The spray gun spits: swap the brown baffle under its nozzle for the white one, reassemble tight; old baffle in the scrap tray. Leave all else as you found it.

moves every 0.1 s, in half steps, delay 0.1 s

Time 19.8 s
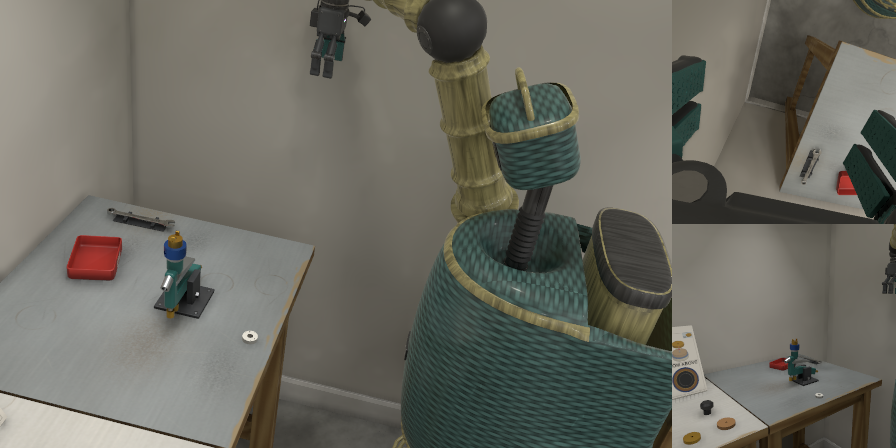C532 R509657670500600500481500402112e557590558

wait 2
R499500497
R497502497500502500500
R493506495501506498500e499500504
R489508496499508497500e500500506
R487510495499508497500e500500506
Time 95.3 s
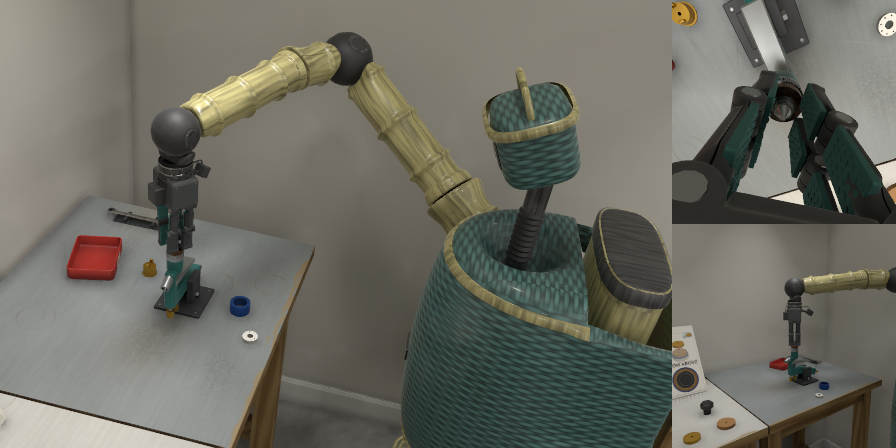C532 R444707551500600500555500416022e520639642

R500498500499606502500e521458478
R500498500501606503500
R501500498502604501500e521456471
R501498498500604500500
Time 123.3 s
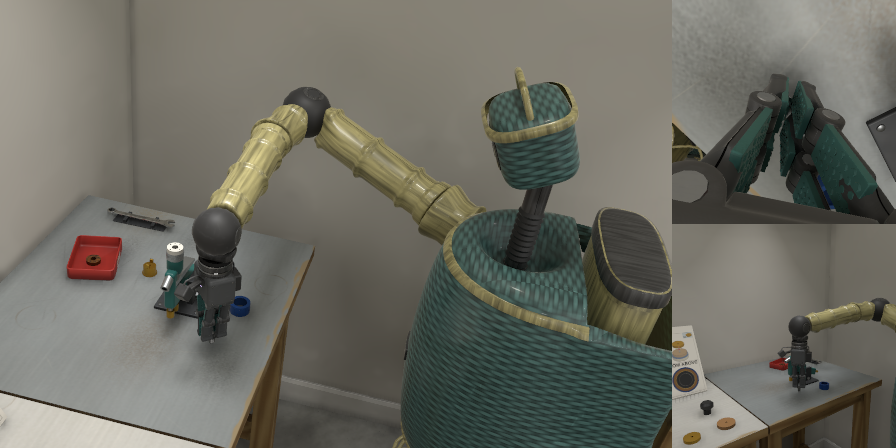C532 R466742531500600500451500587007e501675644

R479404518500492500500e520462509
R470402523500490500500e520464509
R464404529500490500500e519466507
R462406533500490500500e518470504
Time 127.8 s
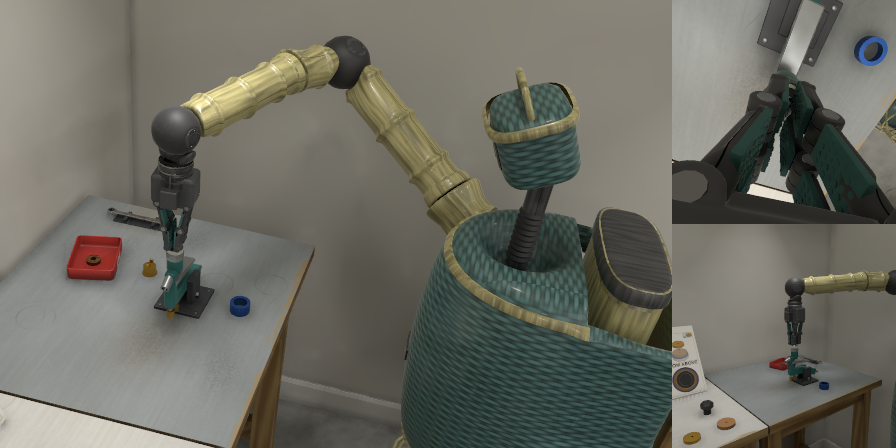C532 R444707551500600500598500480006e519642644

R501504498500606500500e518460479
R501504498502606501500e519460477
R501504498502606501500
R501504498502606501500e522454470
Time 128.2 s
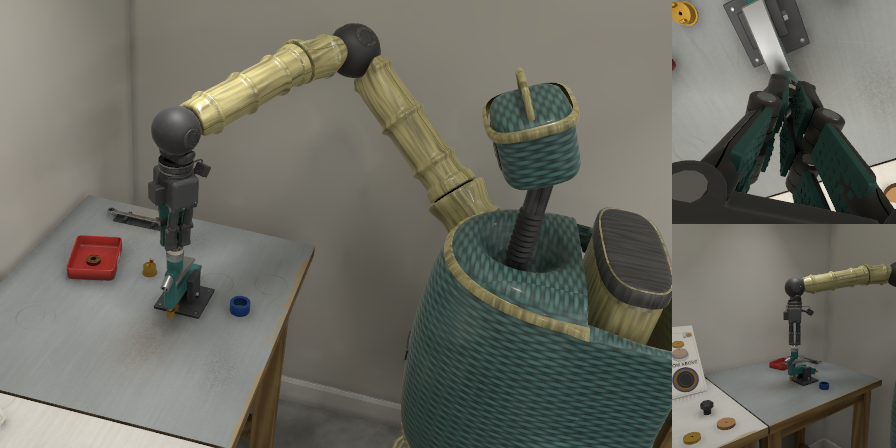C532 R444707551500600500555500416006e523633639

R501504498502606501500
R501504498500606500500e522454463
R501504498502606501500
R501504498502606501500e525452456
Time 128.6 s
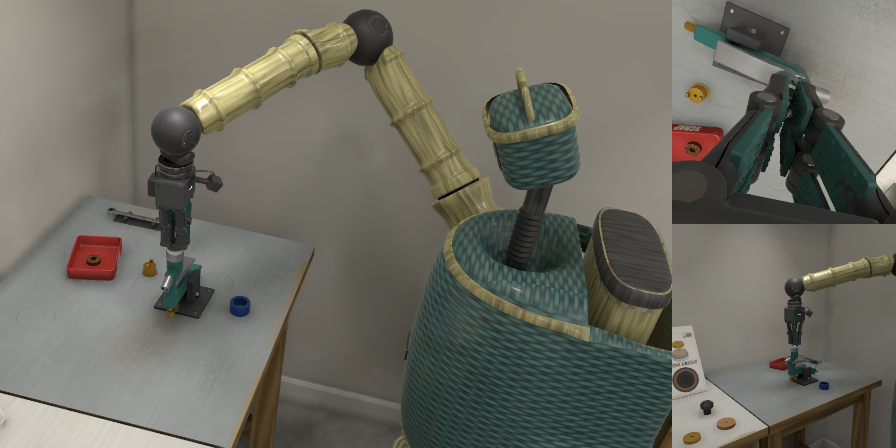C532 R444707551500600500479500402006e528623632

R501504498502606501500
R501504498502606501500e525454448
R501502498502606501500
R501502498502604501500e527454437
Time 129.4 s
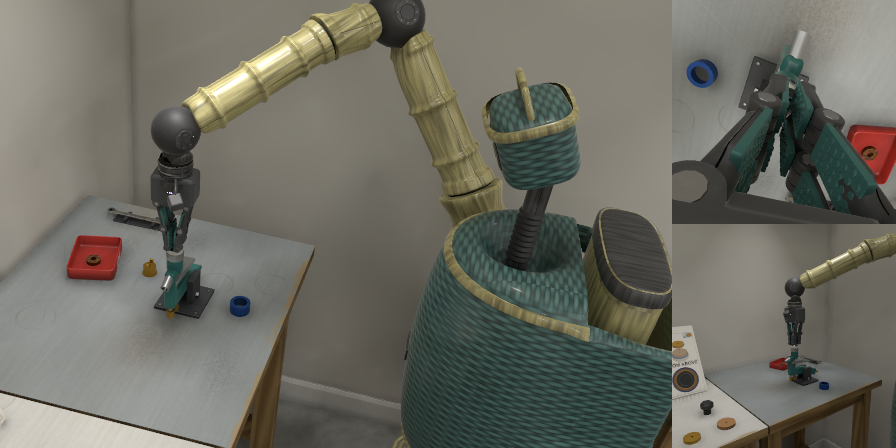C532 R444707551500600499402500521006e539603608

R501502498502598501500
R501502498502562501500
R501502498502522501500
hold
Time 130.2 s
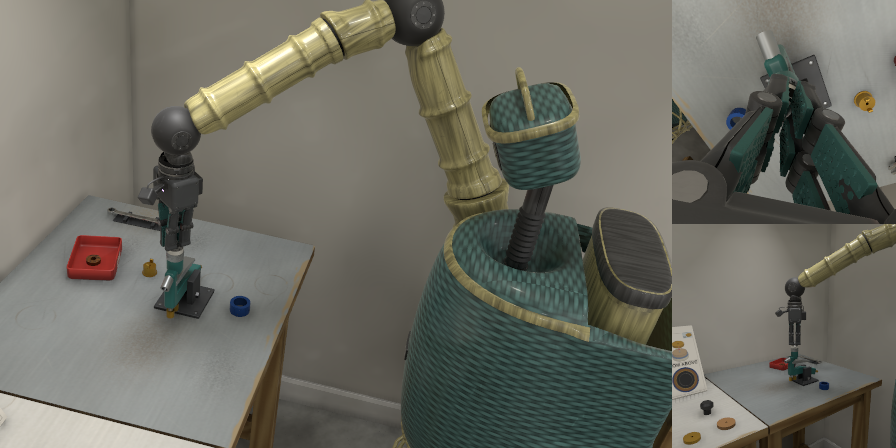C532 R444707551500600500437500577006e544596592

R500500500
R500498500500476500500e492510529
R500498500499434497500
R499500502499404497500e473532582
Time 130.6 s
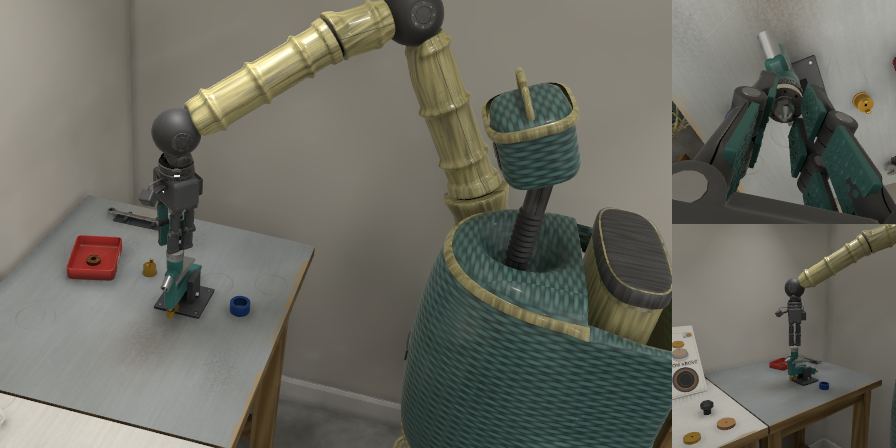C532 R444707550499600500431499573022e543597594

R499502502498396499500
R501500498500396500500e471542579
R501500498500394500500
R500500500499394497500e470548570
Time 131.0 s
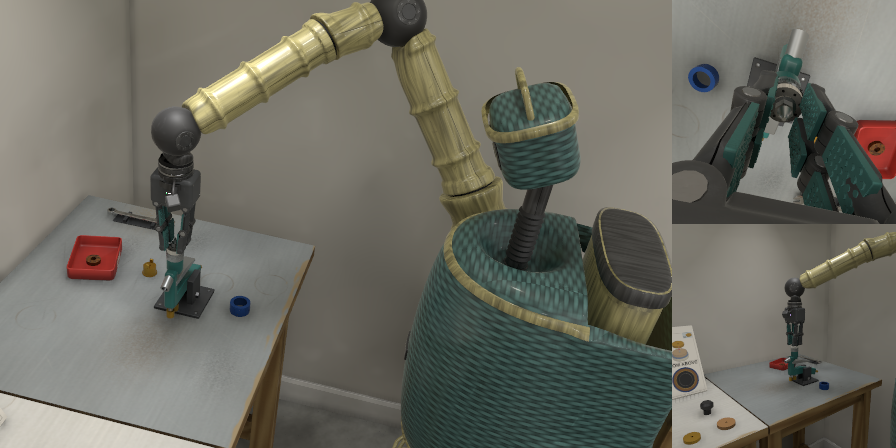C532 R444707550500600500400500508022e538605610

R500500500499396497500
R500500500500396500500e472550560
R501500498500394500500
R500502500499394497500e472550549
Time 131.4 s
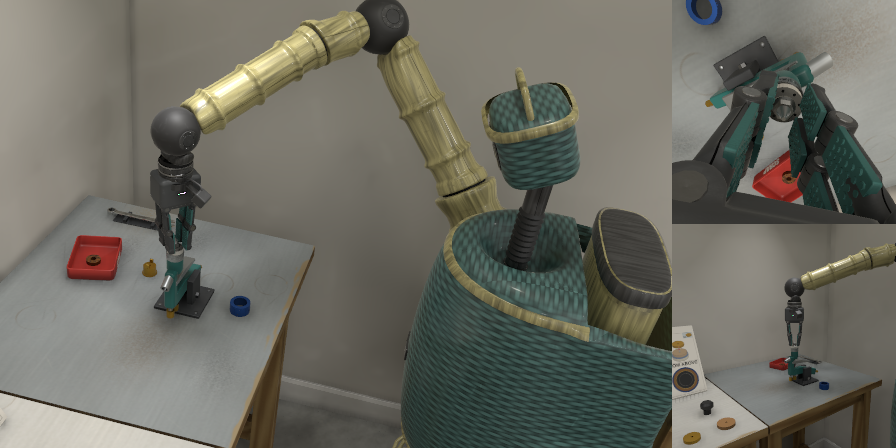C532 R444707551500600500424500435022e532615624

R501500498499394497500e473550545
R501500498498394499500
R500500500500394500500e476548536
R500500500500394500500
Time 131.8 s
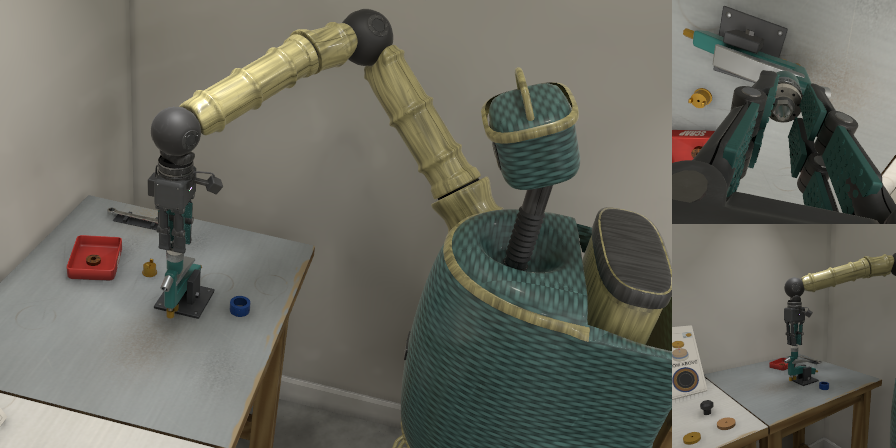C532 R444707551500600500493500400022e527625634

R500502500501394498500e476548530
R501500498501396498500
R501500498498394499500e478546524
R501500498498394499500e478548524
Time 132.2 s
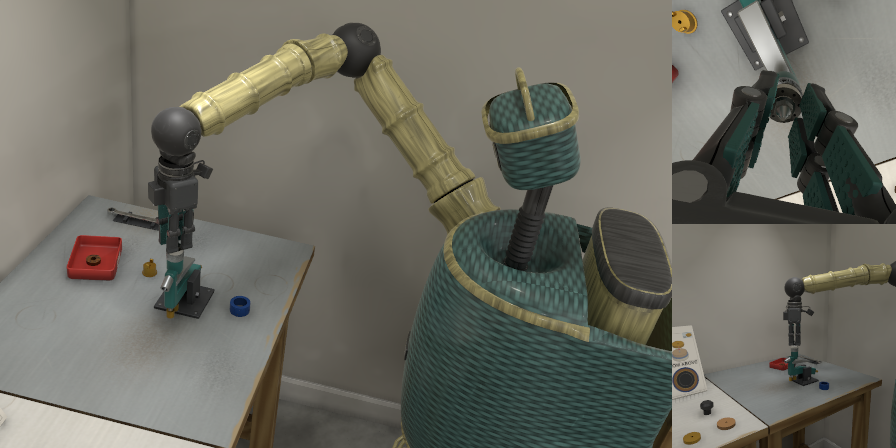C532 R444707551500600500565500424022e522635640

R500502500500394500500
R500500500500394500500e481542517
R501498498501396498500
R500500500501396498500e480542514
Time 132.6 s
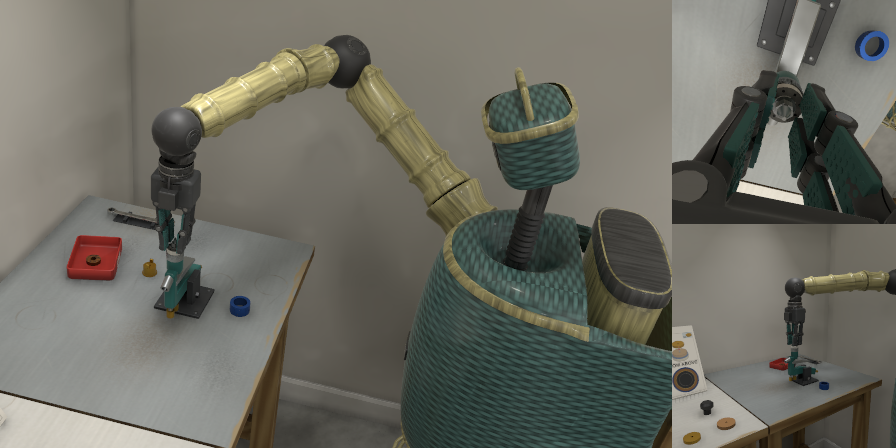C532 R444707551500600500600500493022e518644645

R500500500500394500500
R500502500498394499500e484538514
R501500498501394498500e484538509
R501502498501394498500
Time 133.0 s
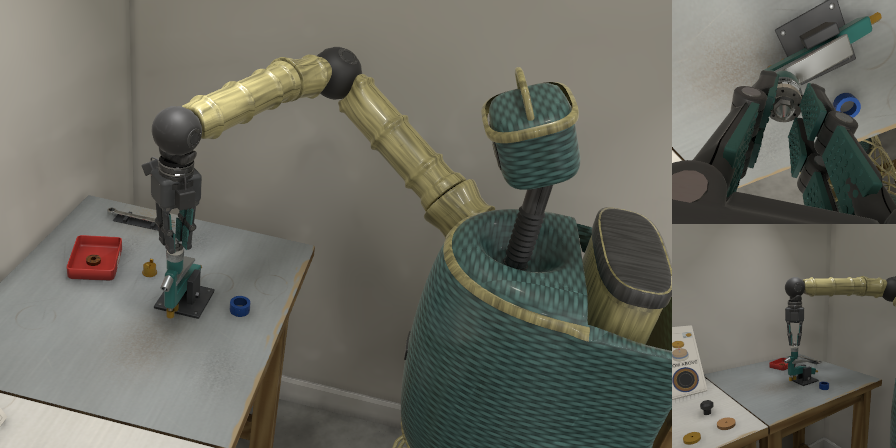C532 R444707551500600500576500565022e515652648

R501500498500394500500e487536508
R500498500500396500500
R500500500500396500500e485534505
R500500500499394497500
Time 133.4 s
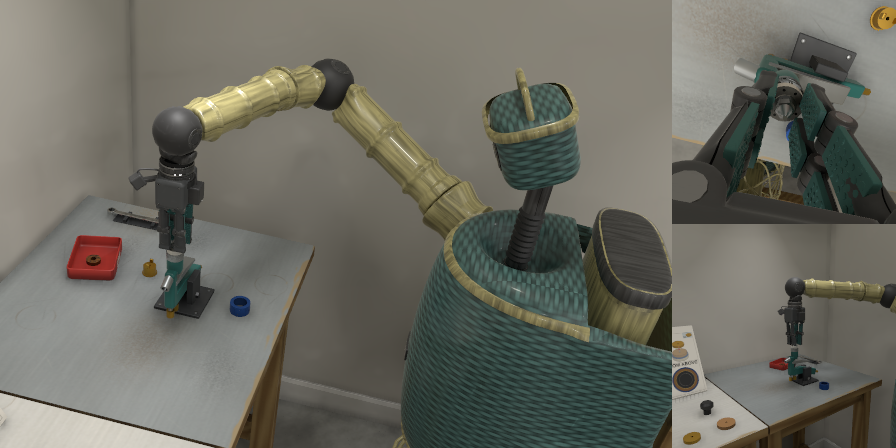C532 R444707551500600500508500600022e511660649

R500500500501394498500e488532504
R500500500500418500500
R501502498500460500500
hold
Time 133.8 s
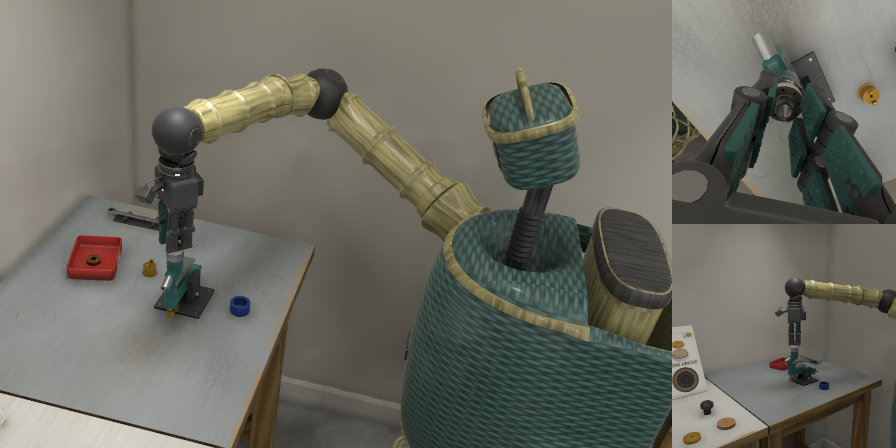C532 R444707551500600500440500580022e509666650

hold
R500500500500500500500
hold
hold
R501498498500500500479
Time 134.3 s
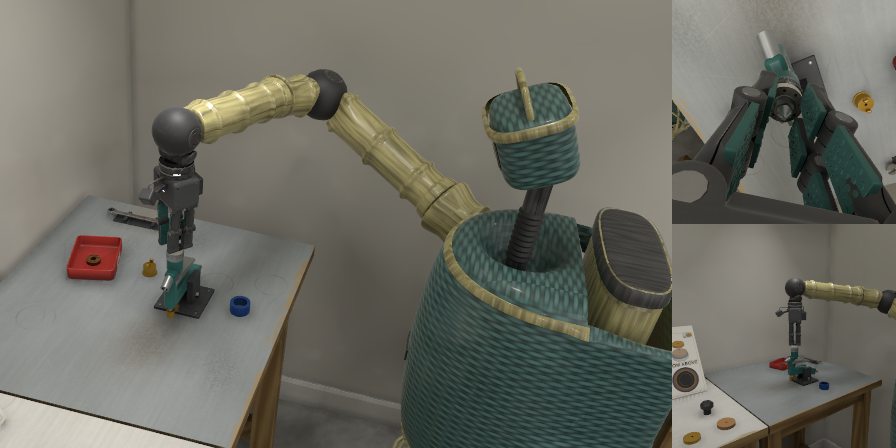C532 R444707551500600500436500577022e509666650

hold
R500500500
hold
R500500500500524500500e500498500
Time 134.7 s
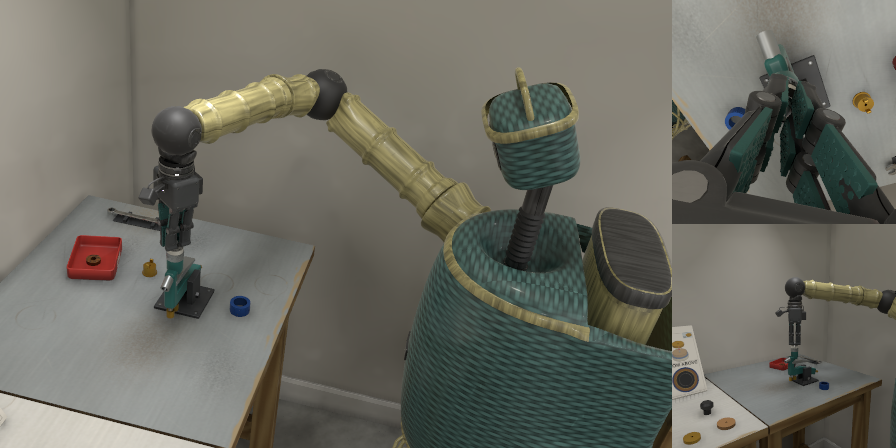C532 R444707551500600500436500577007e509666650

R501500498500566500500
R501500498500596500500e510472495
R501500498502604501500e510472495
R501500498502606501500
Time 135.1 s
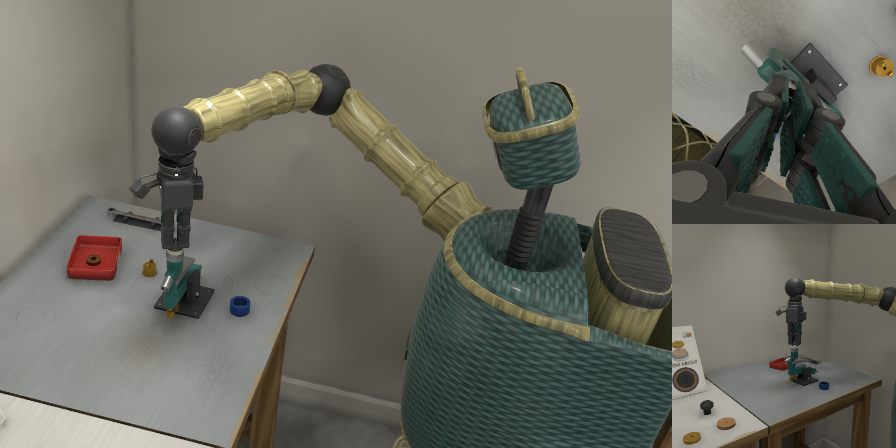C532 R444707551500600500482500598007e510663650

R501500498500606500500e513466494
R501500498500606500500e513470494
R501500498502606501500
R501500498502606501500e514466490
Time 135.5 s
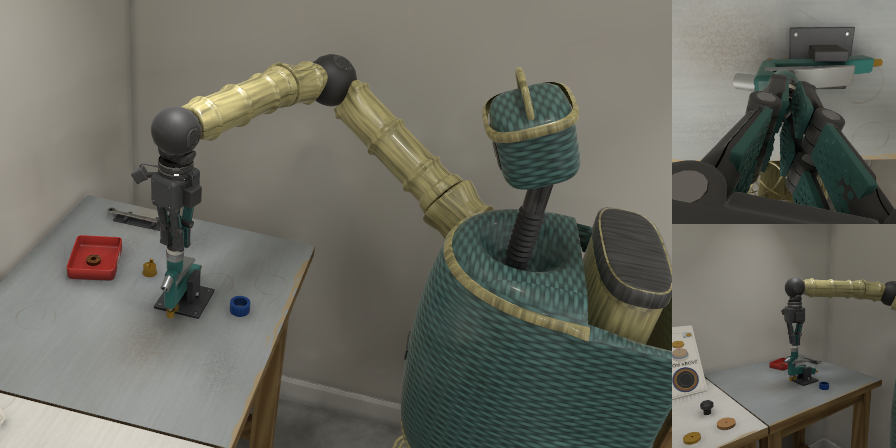C532 R444707551500600500557500582007e513656649

R501500498502604501500
R501500498502606501500e515464488
R501500498502606501500
R501500498502606501500e516462486
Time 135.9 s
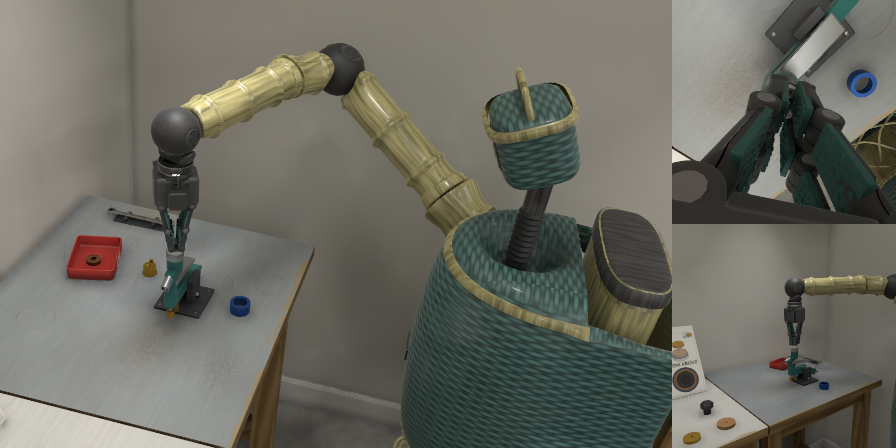C532 R444707551500600500598500518007e516648646

R501500498501606503500
R501500498502606501500e517460483
R501500498502606501500
R501500498500606500500e519458477
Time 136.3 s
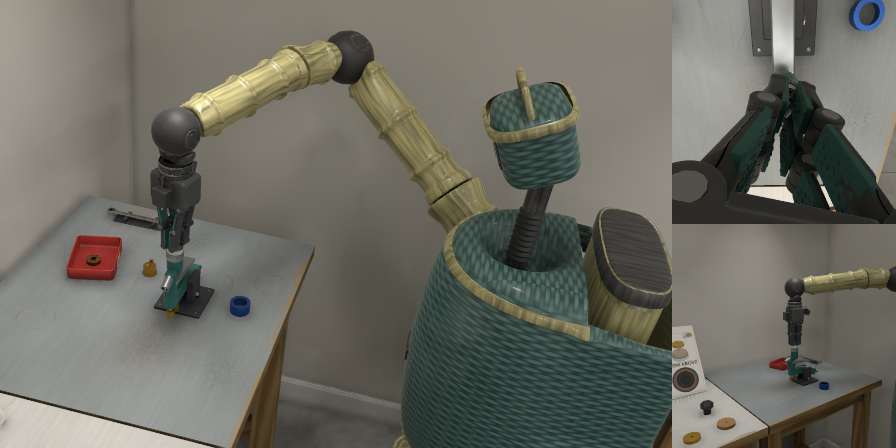C532 R444707551500600500582500443006e520640643

R501500498502604501500e520460475
R501500498502606501500
R501500498502606501500e522454470
R501500498502606501500
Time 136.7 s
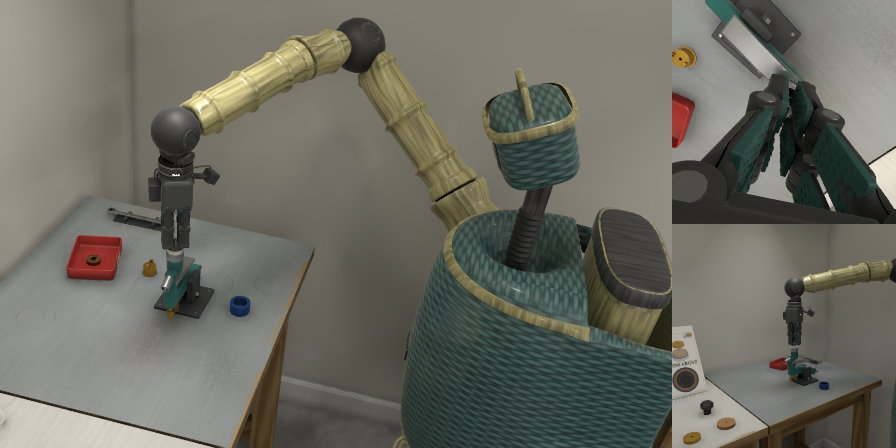C532 R444707551500600500518500402006e524630637

R501500498502606501500e524454464
R501502498502604501500
R501502498502604501500e524452458
R501502498502606501500
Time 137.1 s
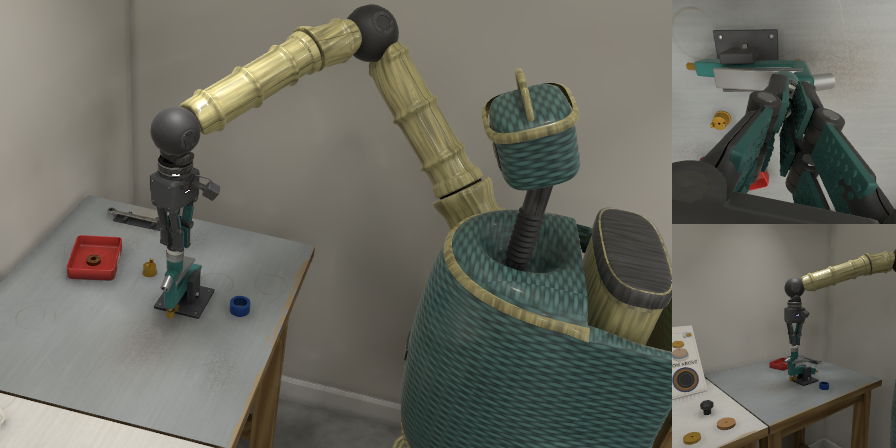C532 R444707551500600500444500417006e529620630

R501502498502606501500e528452446
R501502498502606501500
R501502498502606501500e527454437
R501502498502606501500
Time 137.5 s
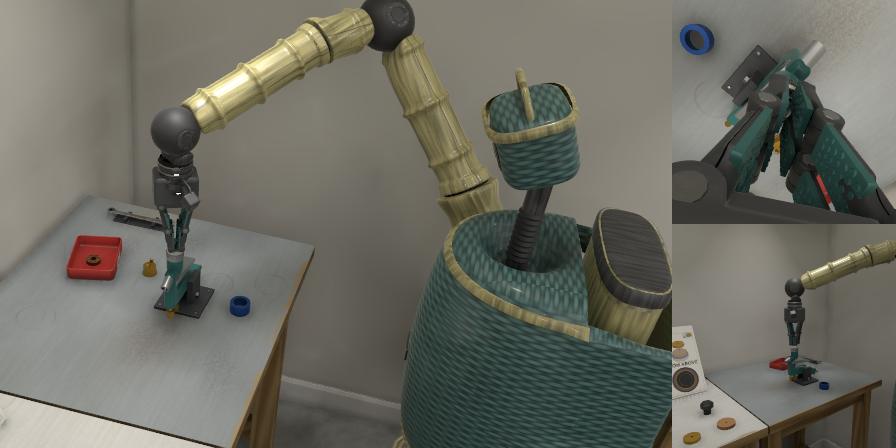C532 R444707551500600499402500482006e535610618

R501502498502604501500e527458427
R501502498504604501500e526462422
R501502498502606501500
R501502498502582501500
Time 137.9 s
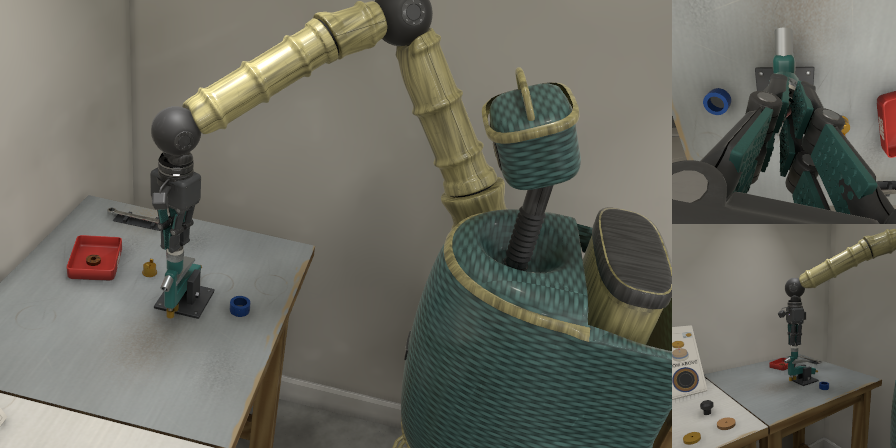C532 R444707551500600499418500557006e540601604

R501502498502540501500e509488463
hold
hold
R501502498501498498515
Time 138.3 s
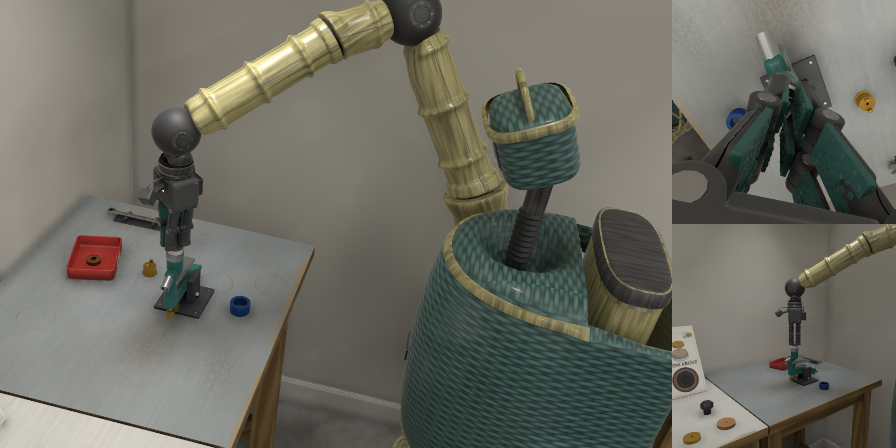C532 R444707551500600500437500577006e543597594

hold
hold
R500498500
R500498500500492500500
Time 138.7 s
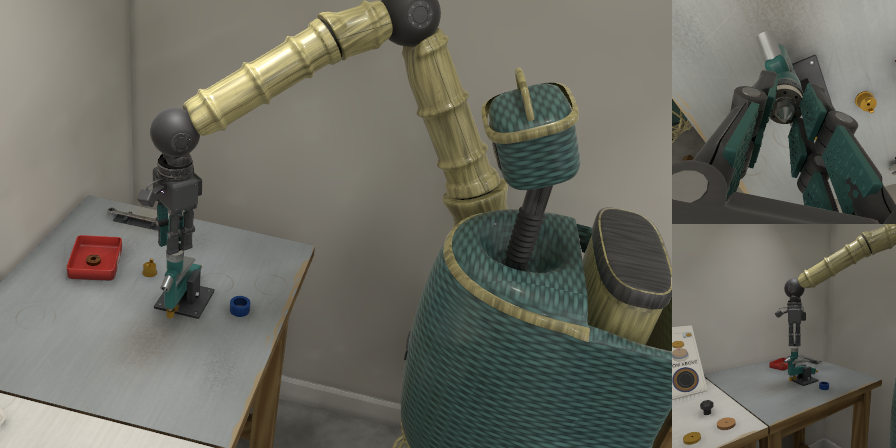C532 R444707550500600500436500577022e543598594

R500500500500456500500
R500500500500416500500e479526569
R500500500498398499500
R499500502498394499500e473542582
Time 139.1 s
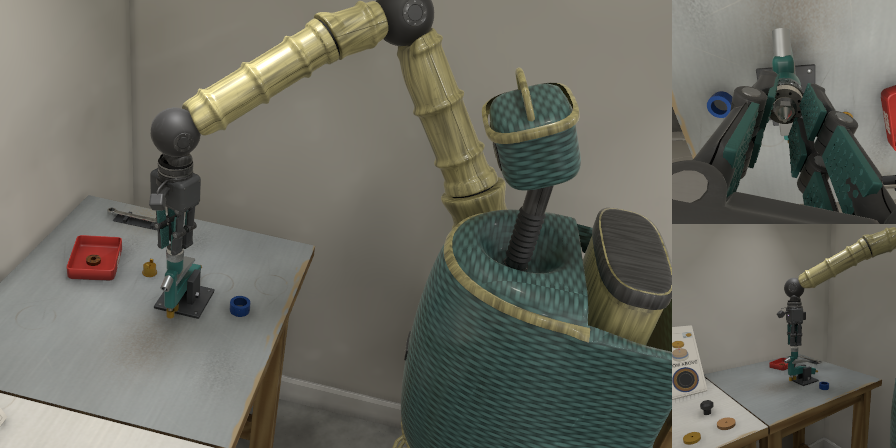C532 R444707550500600500411500545022e541600601

R501500498500394500500e472546577
R501500498500396500500
R500500500499396497500e470546564
R500500500499394497500
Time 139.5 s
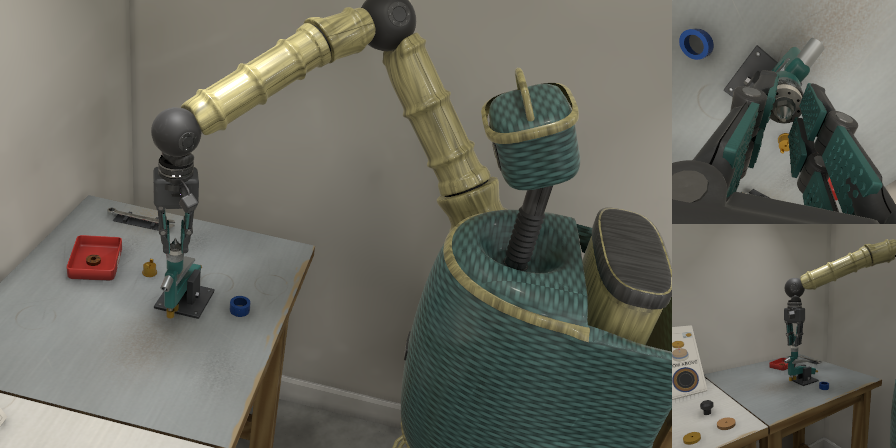C532 R444707551500600500405500469022e535609617

R500500500498394499500e471550556
R501500498500394500500e473552552
R501500498500396500500
R501502498501396498500e475550540
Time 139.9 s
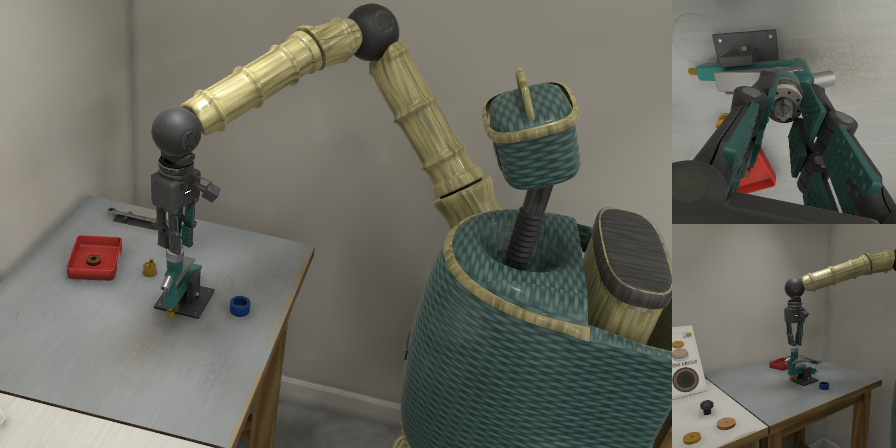C532 R444707551500600500455500411022e529620629

R501500498499394497500
R500500500499394497500e476550536
R500500500500394500500
R500500500500396500500e477546528
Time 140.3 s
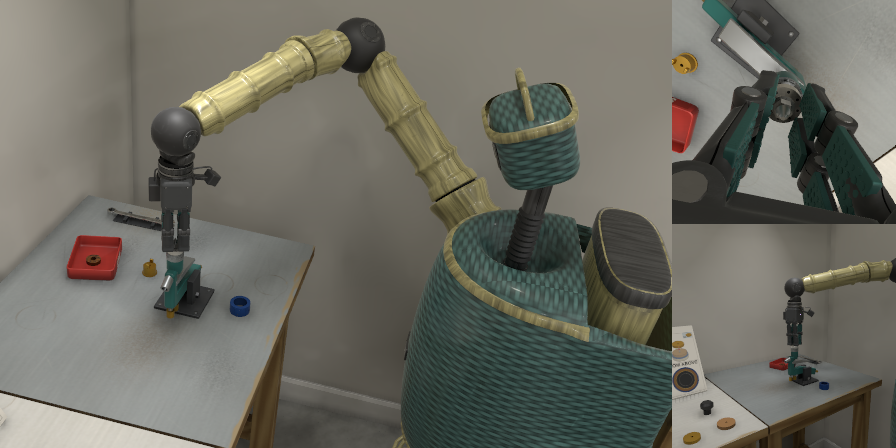C532 R444707551500600500531500405022e524630637

R501500498500394500500
R500502500499394497500e479546522
R500500500501394498500
R501500498500394500500e481542518
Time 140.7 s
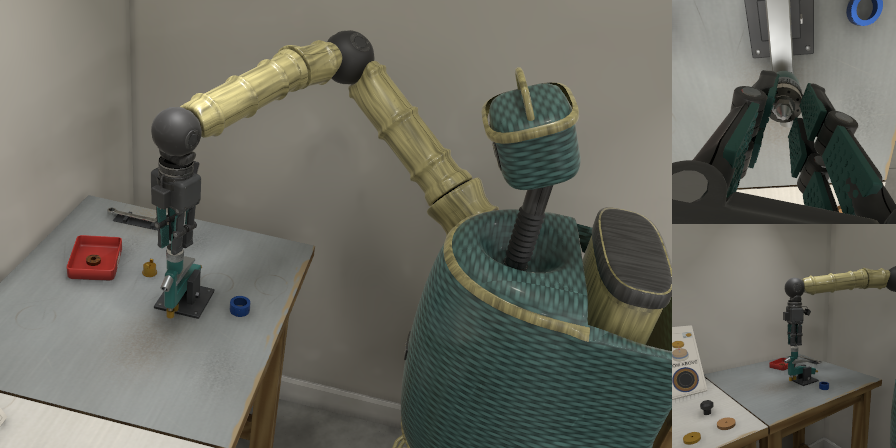C532 R444707551500600500589500455021e520639643

R501500498500396500500
R500502500499394497500e482542515
R500500500499394497500e483544513
R500500500500394500500
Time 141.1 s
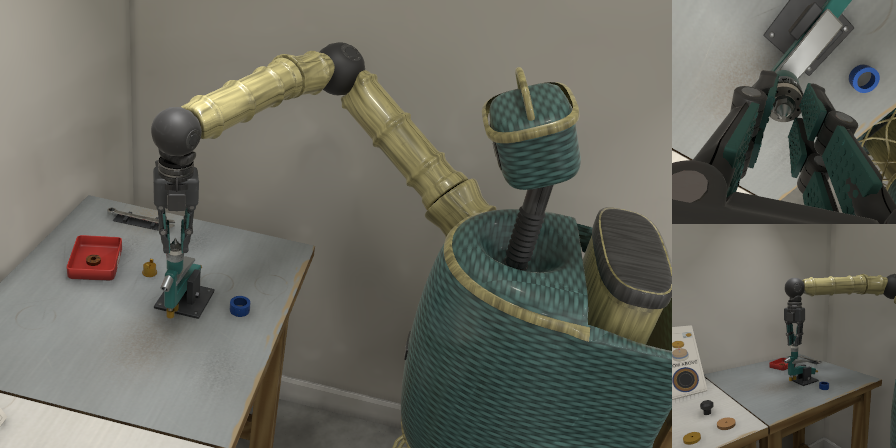C532 R444707551500600500595500531022e516648646

R500500500500394500500e484536509
R501500498500394500500
R498500499500394500500e485536507
R500500500500394500500
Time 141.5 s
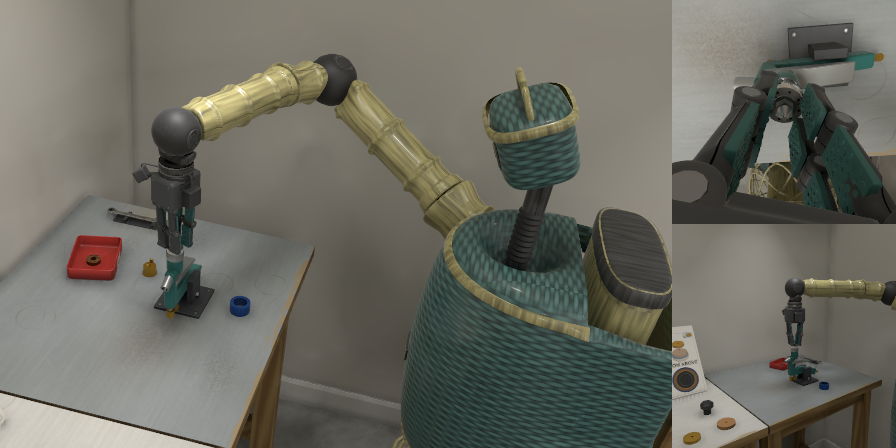C532 R444707551500600500545500589022e513656648

R501500498501394498500e485536505
R503500499501394498500
R500502500500394500500e487534506
R500498500500402500500
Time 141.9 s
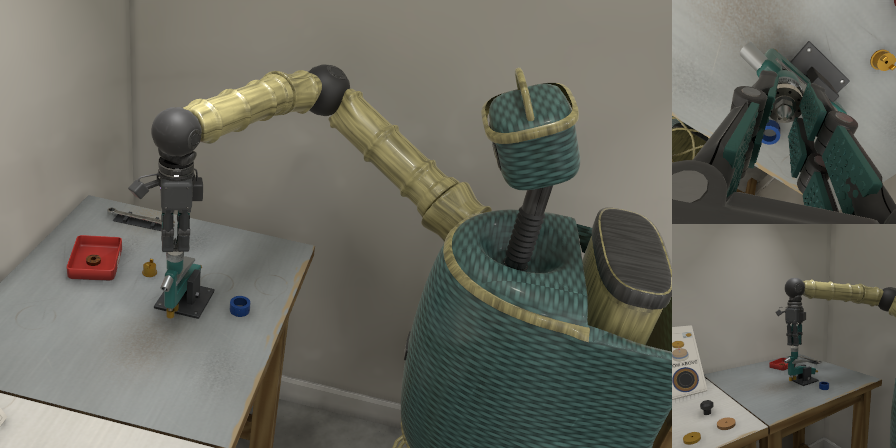C532 R444707551500600500469500595022e510663650

R500500500501438498500
hold
hold
hold
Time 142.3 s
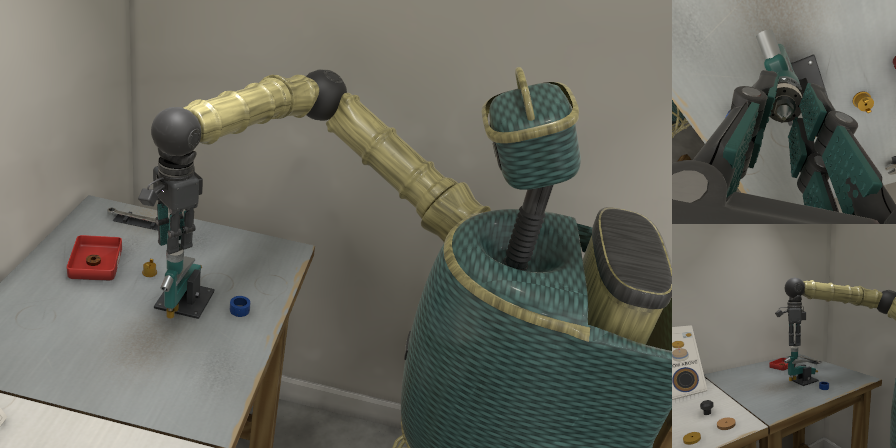C532 R444707551500600500436500577022e509666650

hold
hold
R501500498500500500479
hold
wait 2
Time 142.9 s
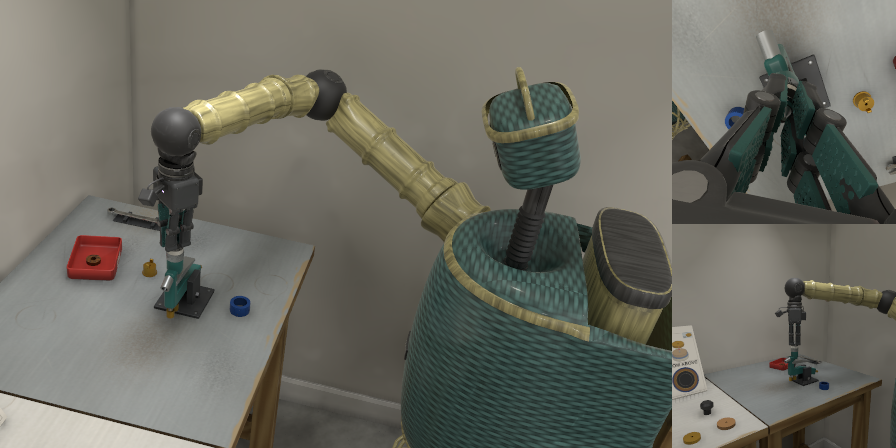C532 R444707551500600500436500577008e509666650

hold
hold
R500498500500524500500e501502503
R500498500499564502500
R500498500499594502500e510476497
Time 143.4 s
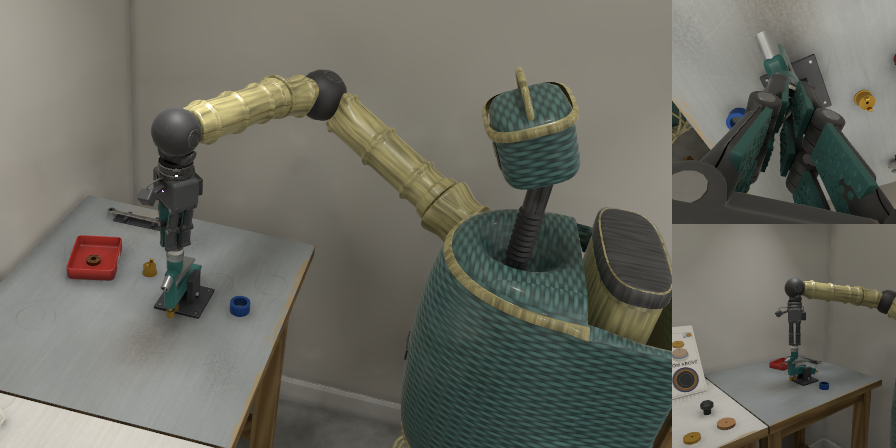C532 R444707551500600500441500581007e509666650

R501500498500606500500
R501500498500606500500e513466494
R501500498502606501500e513468494
R501500498502606501500
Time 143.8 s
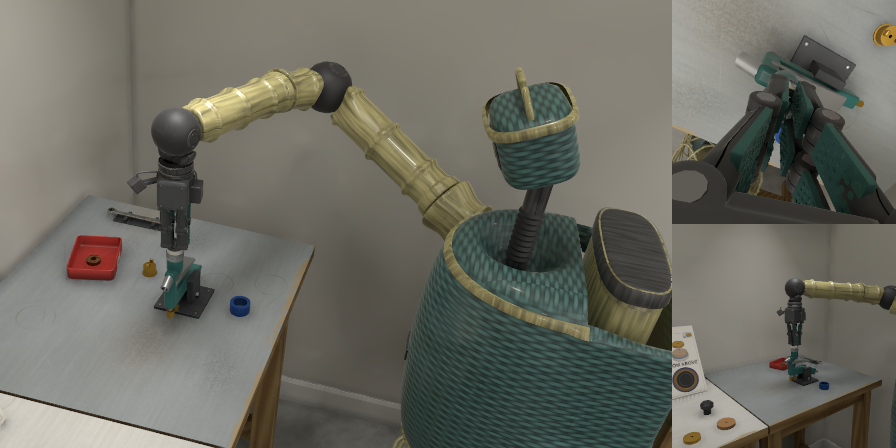C532 R444707551500600500511500599007e511660649

R501500498502606501500e513466492
R501500498502606501500
R501500498502606501500e514464490
R501500498502606501500
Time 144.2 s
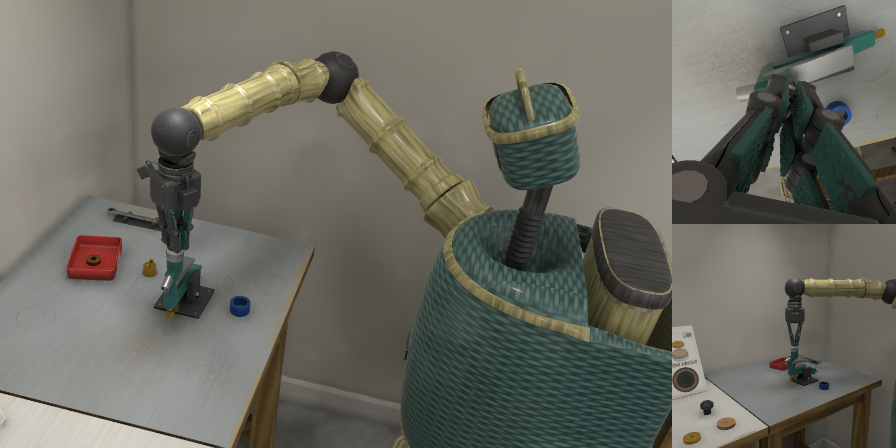C532 R444707551500600500578500562006e514653648

R501500498502606501500e515464488
R501500498502604501500
R501500498502606501500e516462485
R501500498502606501500
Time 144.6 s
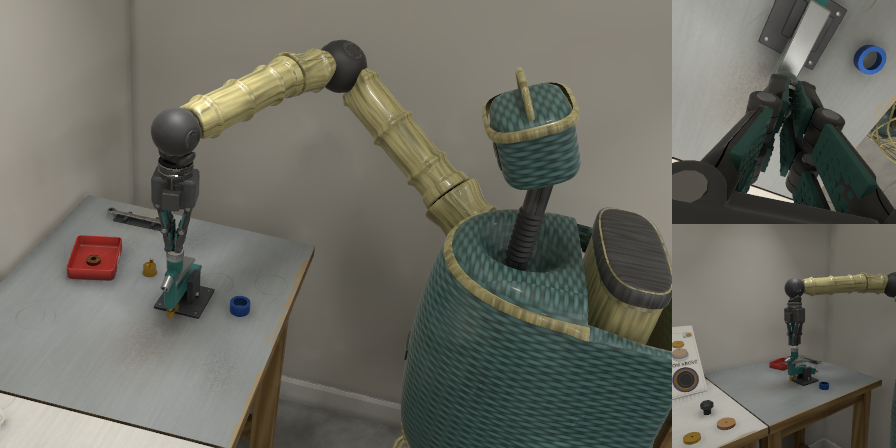C532 R444707551500600500599500489006e518645645

R501500498502606501500e518460481
R501500498502606501500
R501500498502606501500e519458477
R501500498501606503500
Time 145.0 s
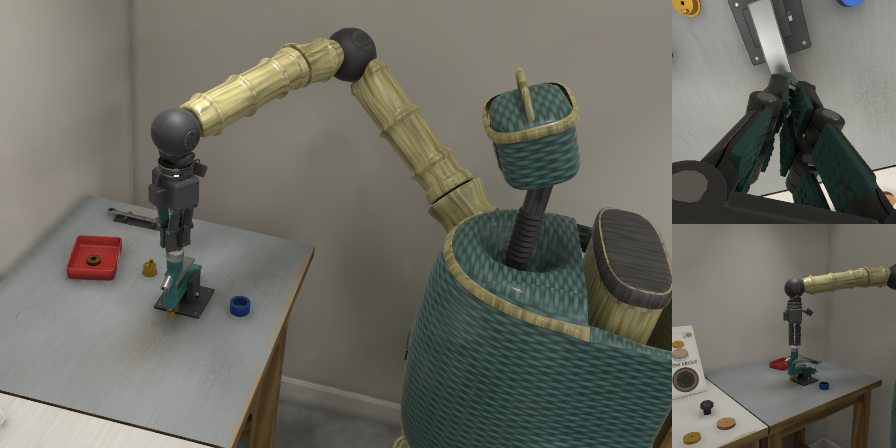C532 R444707551500600500562500422006e521636641

R501500498501604503500e523454472
R501500498502606501500
R501500498500606500500e523454466
R501500498502606501500
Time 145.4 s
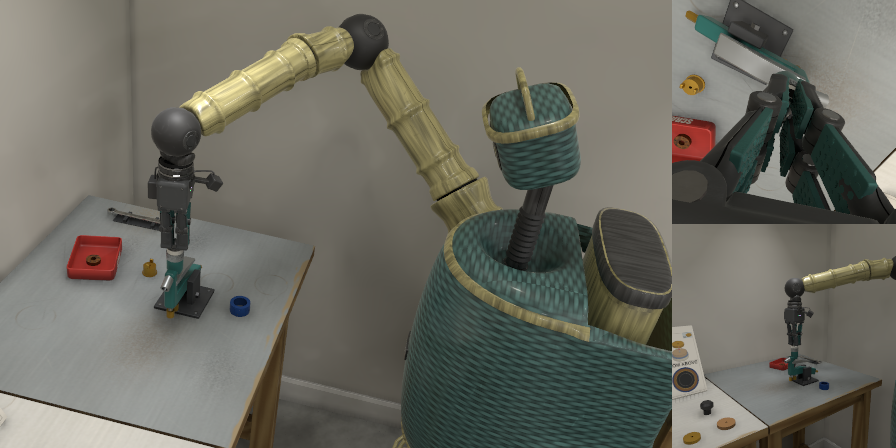C532 R444707551500600500489500401006e526626634

R501500498502606501500e524454458
R501500498502606501500
R501500498502606501500e527452450
R501500498502604501500
